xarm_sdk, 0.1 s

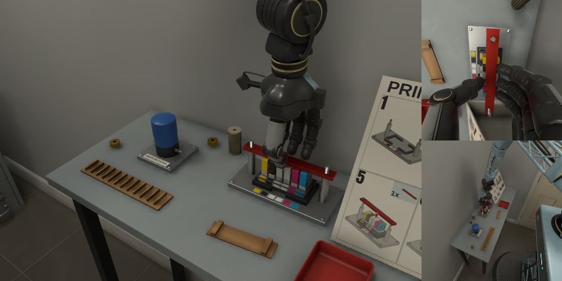R 558 -439 102, 7 -2 -100, 99 -14 7, 22, tips 0 -26 175, 30 19 178, 0 19 178, -30 19 178. Camera -22 -605 536, 71 42 -56, 47 -88 -6
arm.set_servo_cartesian([558.0, -439.3, 101.7, 175.9, 0.6, 81.8])
arm.set_gripper_position(121)
arm.move_thumb(0.0, -25.8, 175.0)
arm.move_index(30.3, 18.9, 177.8)
arm.move_middle(0.0, 19.2, 177.8)
arm.move_ring(-30.3, 19.4, 178.0)

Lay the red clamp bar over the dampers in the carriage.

arm.set_servo_cartesian([548.8, -437.1, 119.6, 171.8, 4.4, 81.6])
arm.set_gripper_position(246)
arm.move_thumb(0.0, -37.8, 176.0)
arm.move_index(30.3, 32.9, 177.8)
arm.move_middle(0.0, 32.2, 177.8)
arm.move_ring(-30.3, 32.4, 178.0)
